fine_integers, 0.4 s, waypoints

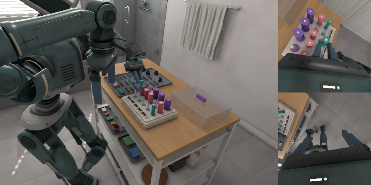R 349 -227 379, 0 0 -100, 0 -100 0, 110. L 387 212 177, 46 -53 -71, -62 -76 17, 20. Base. Camera 518 -667 662, -12 84 -53, 98 18 5
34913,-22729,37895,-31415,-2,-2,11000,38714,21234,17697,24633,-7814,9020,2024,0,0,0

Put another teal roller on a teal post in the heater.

34915,-22727,37923,-31412,-1,1,11000,39683,20256,17895,24109,-10847,9838,0,6,5,-1
